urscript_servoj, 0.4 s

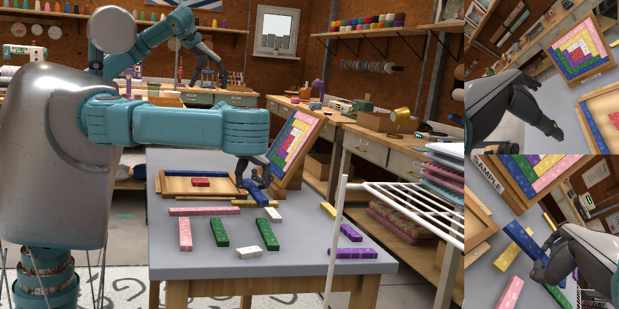R joints 110 52 -97 131 55 -98 90, 497 -242 58, -4 -18 -98, 96 -28 1, 12, tips 17 28 107, 18 64 108, 6 44 63. L joints 138 33 -80 103 89 -98 70, 511 114 312, 0 0 -100, -100 0 0, 96, tips 15 12 123, 21 -106 124, 4 -106 125. Torso joints 176. Base. Camera -106 -1160 411, 48 85 -23, 87 -48 8
servoj([1.9283, 0.9021, -1.6885, 2.2853, 0.9513, -1.7170, 1.5783]) # right
rq_move(224) # right
set_thumb([0.017, 0.028, 0.107]) # right
set_index([0.018, 0.064, 0.108]) # right
set_middle([0.006, 0.044, 0.063]) # right
servoj([2.4034, 0.5687, -1.3996, 1.8021, 1.5449, -1.7147, 1.2271]) # left
rq_move(0) # left
set_thumb([0.015, 0.012, 0.123]) # left
set_index([0.021, -0.106, 0.124]) # left
set_middle([0.004, -0.106, 0.125]) # left
set_torso([0.176])
set_base([0.000, 0.000, 0.0000])

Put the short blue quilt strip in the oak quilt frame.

servoj([2.0332, 0.5808, -1.7724, 2.3989, 1.1336, -1.8440, 2.0075]) # right
rq_move(255) # right
set_thumb([0.017, 0.032, 0.105]) # right
set_index([0.018, 0.059, 0.106]) # right
servoj([2.4033, 0.5700, -1.3994, 1.8048, 1.5446, -1.7142, 1.2286]) # left
set_base([0.000, 0.000, -0.0001])
